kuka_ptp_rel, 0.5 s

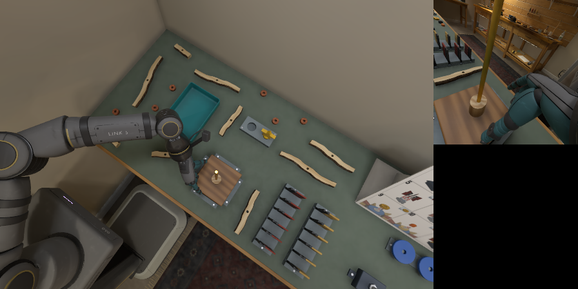R joints -36 79 -73 84 30 73 132, 471 -189 96, 18 -39 -90, -90 -43 0, 61, tips 12 -10 103, 13 90 103, 5 37 65. Torso joints 572. Base. Camera 460 -251 729, 19 13 -97, 57 -82 0

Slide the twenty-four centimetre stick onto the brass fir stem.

PTP_REL {A1 -4.07, A2 -1.01, A3 0.40, A4 3.63, A5 -0.63, A6 -5.33, A7 -3.75}
GRIP(36.1)
SET_thumb({thumb_x 0.1, thumb_y 16.7, thumb_z 0.9})
SET_index({index_x 0.1, index_y -18.9, index_z 2.5})
